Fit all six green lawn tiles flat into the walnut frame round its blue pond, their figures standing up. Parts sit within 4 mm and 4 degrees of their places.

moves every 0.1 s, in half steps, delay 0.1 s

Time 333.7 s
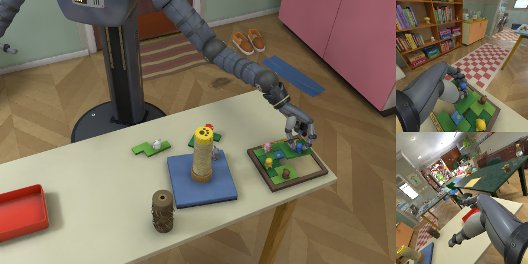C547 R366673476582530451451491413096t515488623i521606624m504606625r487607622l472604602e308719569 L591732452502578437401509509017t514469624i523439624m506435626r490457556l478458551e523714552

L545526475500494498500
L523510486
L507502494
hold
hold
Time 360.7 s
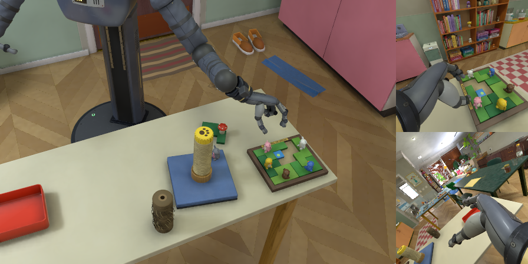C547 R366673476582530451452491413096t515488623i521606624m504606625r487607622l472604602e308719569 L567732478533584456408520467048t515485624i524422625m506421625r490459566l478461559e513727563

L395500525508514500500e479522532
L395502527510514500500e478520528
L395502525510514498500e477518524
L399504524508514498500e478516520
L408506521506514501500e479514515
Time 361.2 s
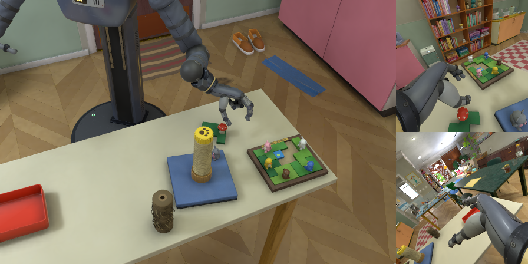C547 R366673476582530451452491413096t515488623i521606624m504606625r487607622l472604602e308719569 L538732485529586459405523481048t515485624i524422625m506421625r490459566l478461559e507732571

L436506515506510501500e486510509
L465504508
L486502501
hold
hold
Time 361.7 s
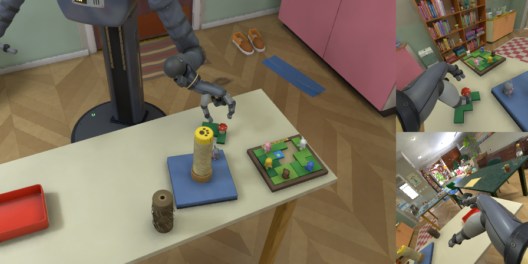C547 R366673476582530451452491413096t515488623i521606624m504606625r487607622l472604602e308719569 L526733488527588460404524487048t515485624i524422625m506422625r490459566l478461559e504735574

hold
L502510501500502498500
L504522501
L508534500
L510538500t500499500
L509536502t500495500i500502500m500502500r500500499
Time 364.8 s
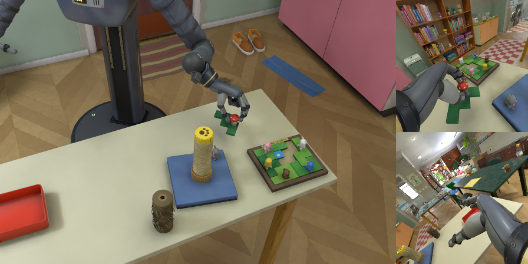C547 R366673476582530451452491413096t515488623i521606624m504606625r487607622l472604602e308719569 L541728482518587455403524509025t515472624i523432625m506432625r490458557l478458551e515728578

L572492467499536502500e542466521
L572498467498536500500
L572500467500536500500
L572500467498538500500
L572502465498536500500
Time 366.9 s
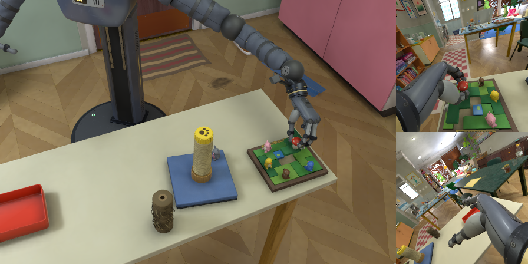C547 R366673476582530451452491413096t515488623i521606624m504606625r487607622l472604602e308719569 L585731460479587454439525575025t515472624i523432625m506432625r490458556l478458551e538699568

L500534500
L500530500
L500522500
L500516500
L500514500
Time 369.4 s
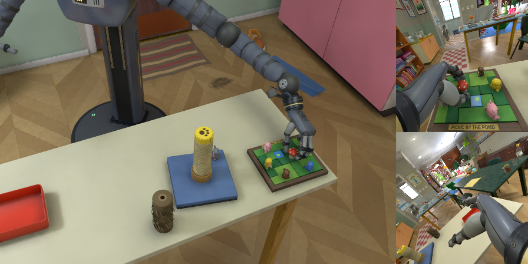C547 R366673476582530451452491413096t515488623i521606624m504606625r487607622l472604602e308719569 L585743460480587454439525575038t515479624i523426625m506426625r490458558l478459552e535704565

Lr500503504l501502505
L500494500t500504500i500496500m500496500r500502503l501502503
L497486503r500501503l501501503
L497468507r500500502
L498444509l500500501e520474524
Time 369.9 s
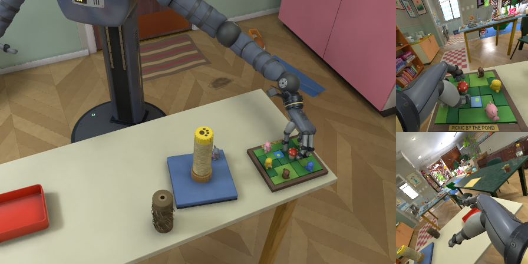C547 R366673476582530451452491413096t515488623i521606624m504606625r487607622l472604602e308719569 L585742460480587454439526575046t515483624i524423625m506422625r490461564l479461558e535704566

L509422510t500508500i500492500m500492500r500499501l500500501
L526414513t500516500i500484500m500484500
L540412513t501520501i500477500m500477500
L550414513t500517500i500484500
L553424514t500510500
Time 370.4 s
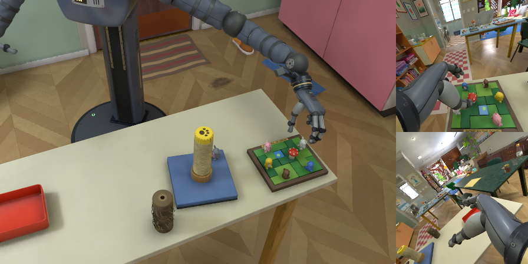C547 R366673476582530451452491413096t515488623i521606624m504606625r487607622l472604602e308719569 L589722463480587454439526575078t515499625i524405626m506406625r490460566l479461560e541695569

L551442515t500504499i500498500
L540466513
L527488508t500501500
L513500503t500503499i500499499m500498500
hold
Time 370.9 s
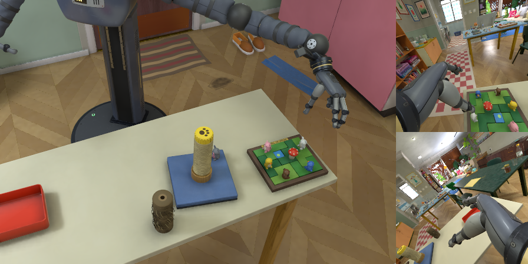C547 R366673476582530451452491413096t515488623i521606624m504606625r487607622l472604602e308719569 L601709466480587454439525575096t515509624i524397625m506397625r490459566l479461560e543685564

hold
Li500499500
hold
hold
hold
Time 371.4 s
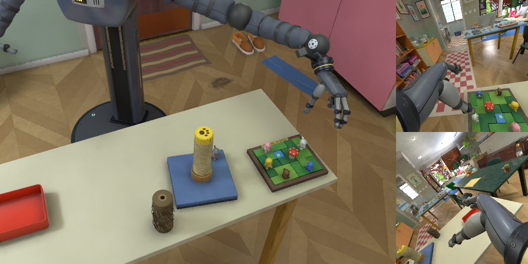C547 R366673476582530451452491413096t515488623i521606624m504606625r487607622l472604602e308719569 L602709466480587454439526575096t515511623i524395625m506395625r490459566l479461560e543685564

hold
hold
hold
hold
hold
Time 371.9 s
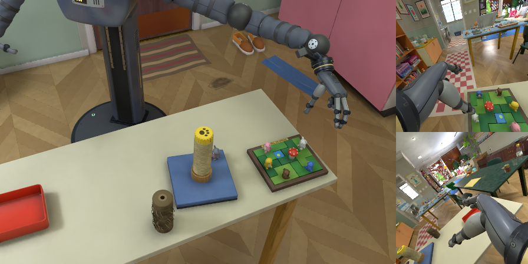C547 R366673476582530451452491413096t515488623i521606624m504606625r487607622l472604602e308719569 L602709466480587454439525575096t515511623i524396625m506395625r490459566l479461560e543685564

hold
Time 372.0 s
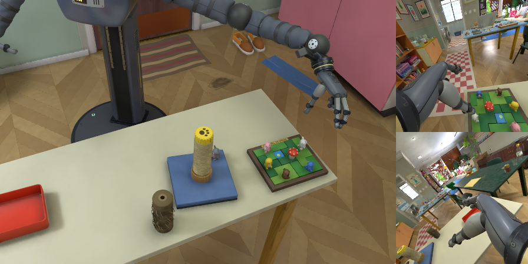C547 R366673476582530451452491413096t515488623i521606624m504606625r487607622l472604602e308719569 L602709466480587454439525575096t515511623i524396625m506395625r490459566l479461560e543685564

hold
hold
hold
hold
hold
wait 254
done
